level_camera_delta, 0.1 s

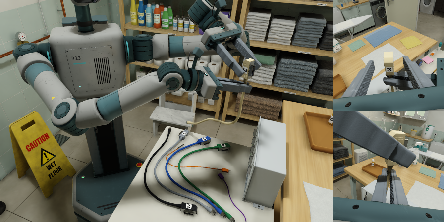R 260 394 680, 96 23 18, 19 -1 -98, 8. L 254 327 679, 52 46 -71, -81 0 -59, 70. Camera 821, 1 59 81, 100 -1 0

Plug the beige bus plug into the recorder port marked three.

R500500500500500500492 L500500500500500500500
